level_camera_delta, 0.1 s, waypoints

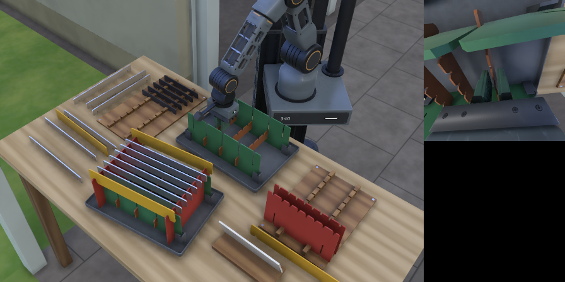R 40 1082 1149, 0 100 0, -76 0 65, 15. Base. Camera 1952, 0 71 70, 100 0 0

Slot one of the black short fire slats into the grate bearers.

R500459500500500499500 B501500500
